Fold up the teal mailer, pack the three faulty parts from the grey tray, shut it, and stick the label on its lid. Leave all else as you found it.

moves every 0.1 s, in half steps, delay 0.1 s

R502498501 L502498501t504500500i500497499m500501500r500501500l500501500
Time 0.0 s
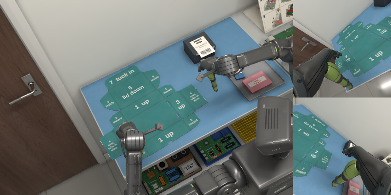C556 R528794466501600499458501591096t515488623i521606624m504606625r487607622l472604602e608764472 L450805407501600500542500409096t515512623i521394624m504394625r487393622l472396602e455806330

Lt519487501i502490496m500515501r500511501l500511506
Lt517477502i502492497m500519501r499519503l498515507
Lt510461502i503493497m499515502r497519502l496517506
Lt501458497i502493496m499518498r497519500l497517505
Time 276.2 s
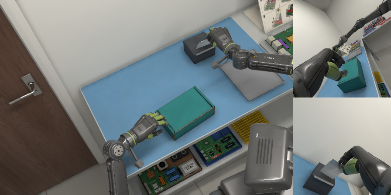C556 R535794521471572563469431566000t515542623i520553625m504553625r487548621l472551610e627766443 L479798416550576541440564452021t515471624i521435625m504436625r488435622l473433609e442820326

hold
hold
hold
Re503522503
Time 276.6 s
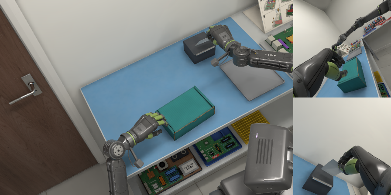C556 R535790520472574561469433567000t516542624i521553625m505552625r487548621l472551610e627765443 L479798416550577540440564452021t515471624i521435625m504436625r488435622l473433609e442820326

Re504542506
Re504552506
R504498499e502556505
R504498499500500500500e496552505
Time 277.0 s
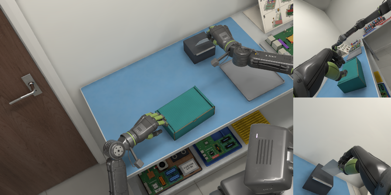C556 R535790520472574561469433567000t516542624i521553625m505552625r487548621l472551610e628772444 L479798416550576541440564452021t515471624i521435625m504436625r488435622l473433609e442820326

Re495552502 Le500500500
Re494554500
R503498499e487554500
Re484554498
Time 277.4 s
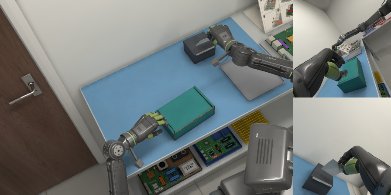C556 R535790520472574561468433567000t516542624i521553625m505552625r487548621l472551610e627784444 L479798416550576541440564452021t515471624i521435625m504436625r488435622l473433609e442820326

Re482554496
Re479552495
R503498499e475550493
Re471550492
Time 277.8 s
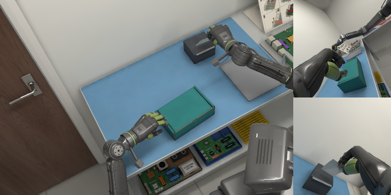C556 R535790520472574561468433567000t516542624i521553625m505552625r487548621l472551610e624795443 L479798416550577541440564452021t515471624i521435625m504436625r488435622l473433609e442819326

R501498492498494499500e479538493 L503500503496500505500
R497496478495482496500 L507504515488502517500
R494494464492472493500 L510508525480502527500
R494494462491468490500 L512508527477502528500
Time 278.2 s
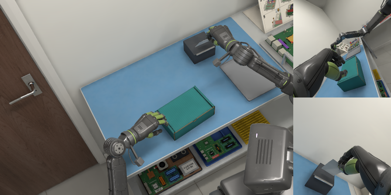C556 R534790517469576557463435566000t516542624i521553625m505552625r487548621l472551610e621802442 L479799417546581537436559450021t515471624i521435625m504436625r488435622l473433609e441817329

R494494462493466491500 L510508527477502528500
R493494459492468493500t500509497m500495497r501500500l501499500 L510510527479502529500
R491494459490468492500 L512510527479502531500
R491494461491468490500 L512510527479502529500
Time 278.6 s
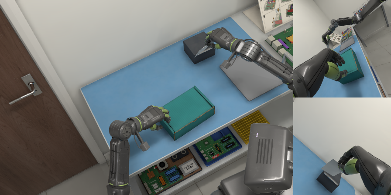C556 R532790509462581544444442559000t516541624i521553625m505552625r487548621l472551610e626798442 L481802423527594521425534443021t515471624i521435625m504436625r488435622l473433609e439809342

R491494461491468490500 L513510528479502529500
R491496461490466492500 L513510528479504529500
R490496456492466493500 L513510528479502529500
R487496447495466496500 L513512528479502529500
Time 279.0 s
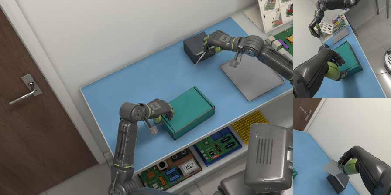C556 R530789501459586530428449548000t515541624i521553625m505552624r488548621l473550610e627794443 L482805428508599506419510442021t515471624i521435625m504436625r488435622l473433609e441802357

R485496440497466497500 L511508523483502524500
R485498435498466499500 L507502511492502512500
R482498432500466500500
R480498431500464500500
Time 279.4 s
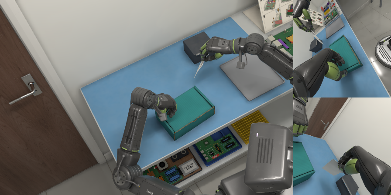C556 R527789487455588515416453527000t515541624i521553625m505552624r488548621l473550610e627794443 L484807434488599492419486443021t515471624i521435625m504436625r488435622l473433609e445797367

R482498432500464500500
R482500432500466500500
R482498432500466500500
R482498432498466499500
